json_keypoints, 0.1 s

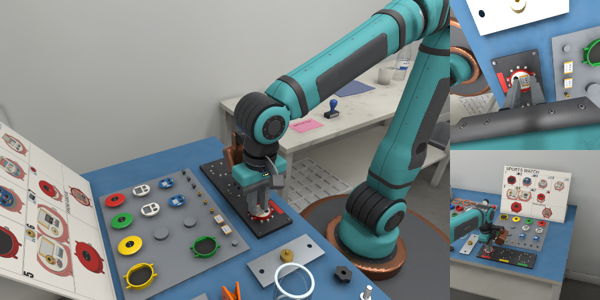R 501 71 837, 0 1 -100, 98 21 0, 21. Camera 707 527 1302, -23 -82 -53, -96 29 -3
{"arm": {"points": [502.0, 69.6, 956.8, 481.6, 66.3, 836.9, 521.3, 74.7, 836.8]}}

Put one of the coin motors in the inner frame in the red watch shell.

{"arm": {"points": [502.0, 69.6, 959.8, 483.1, 64.4, 839.7, 521.3, 76.8, 839.9]}}
